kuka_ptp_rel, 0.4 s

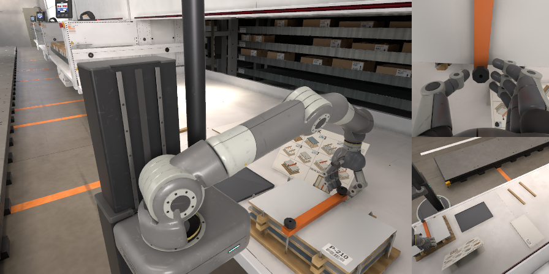R joints -77 67 23 50 -45 78 -103, 105 740 725, 0 0 -100, -100 5 0, 46, tips 0 -36 175, 30 33 178, 0 34 178, -30 33 178. Torso joints 623. Base. Camera 503 -238 1342, -73 55 -39, 61 79 -1

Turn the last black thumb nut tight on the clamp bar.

PTP_REL {A1 3.23, A2 1.51, A3 8.35, A4 -0.04, A5 -9.05, A6 2.03, A7 -18.97}
GRIP(33.6)
SET_thumb({thumb_x 0.0, thumb_y 2.2, thumb_z 0.1})
SET_index({index_x 0.0, index_y -4.3, index_z 0.0})
SET_middle({middle_x 0.0, middle_y -4.3, middle_z 0.0})
SET_ring({ring_x 0.0, ring_y -4.3, ring_z 0.0})
